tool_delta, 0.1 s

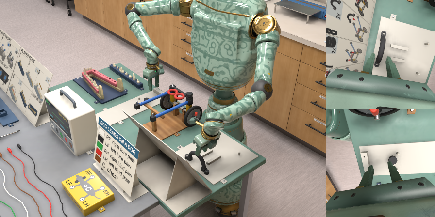R -72 1113 1859, 1 100 0, -68 1 -74, 40. L 145 1100 1288, -20 95 26, 79 0 62, 32. Base. Camera 1202, -1 56 83, 100 2 0

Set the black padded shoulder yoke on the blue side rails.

R474495532499499474500 L500500500 B500500500
